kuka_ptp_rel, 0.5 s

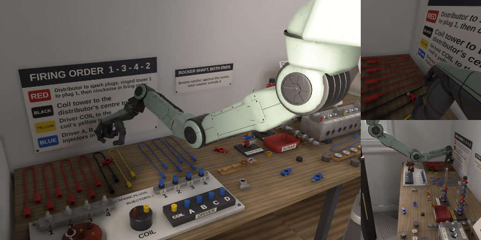R joints 14 48 53 34 -76 -24, 821 -32 892, -9 33 -94, 96 28 0, 20, tips 22 29 129, 23 84 130, 8 52 89, -13 48 80. Torso joints 601. Base. Camera -68 649 1501, 55 -72 -41, -79 -61 2

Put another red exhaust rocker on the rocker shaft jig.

PTP_REL {A1 0.00, A2 0.16, A3 0.35, A4 -0.07, A5 -0.44, A6 0.29}
GRIP(21.0)
SET_torso({t1 -22.5})
